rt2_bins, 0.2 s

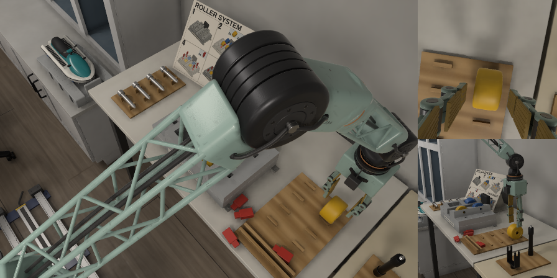R 850 -282 109, 0 0 -100, 2 -100 0, 73. Camera 230 -343 1092, 39 41 -82, 75 -66 2

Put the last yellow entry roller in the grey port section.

0 127 128 117 128 128 127 149
